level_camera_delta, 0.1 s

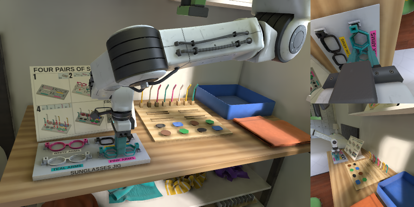R -86 462 691, 0 100 0, 35 0 -94, 33. Base. Camera 508, 3 37 93, 100 -9 0

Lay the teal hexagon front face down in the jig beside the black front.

R501509499500500500497 B500500500
